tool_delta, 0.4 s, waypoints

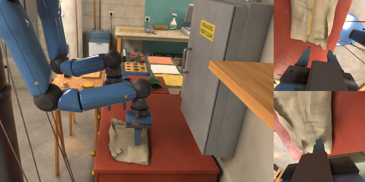R 36 566 809, 0 100 0, 100 0 5, 0. L -58 518 997, 10 100 1, -99 10 -5, 58. Base. Camera 1530, 2 40 92, 100 -6 0

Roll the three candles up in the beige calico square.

R491469490499499500521 L496511513493500501501 B500500500
